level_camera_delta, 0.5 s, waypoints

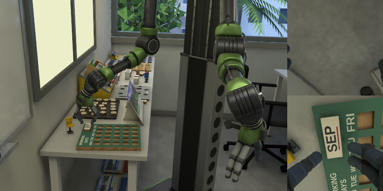R -274 649 1427, 6 100 3, 100 -6 0, 37, tips 0 -28 145, 12 26 146, -12 26 146. L 319 486 776, 0 100 0, 74 0 67, 126, tips 0 75 145, 12 -74 147, -12 -74 147. Base. Camera 720, 1 33 94, 100 -3 0

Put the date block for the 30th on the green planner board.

R499492674503572505501t500500500i500500500m500500500 L500500500 B500500500
